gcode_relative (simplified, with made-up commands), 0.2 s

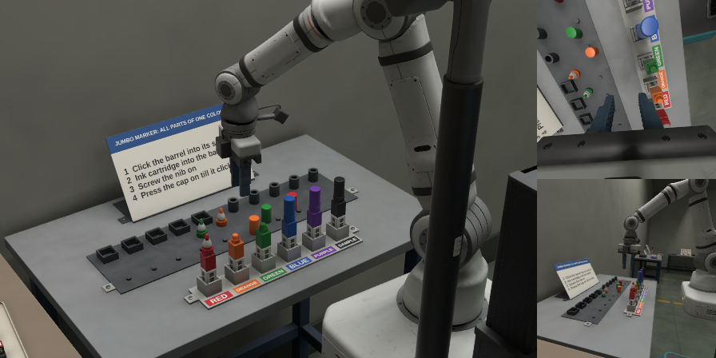R 472 184 179, 0 0 -100, -99 13 0, 34. Base. Camera -820 907 1036, 74 -45 -49, -52 -85 -1

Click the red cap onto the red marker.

G91 G1 X20.7 Y-37.2 Z-13.7 A0.0 B0.1 C10.0 S33.7
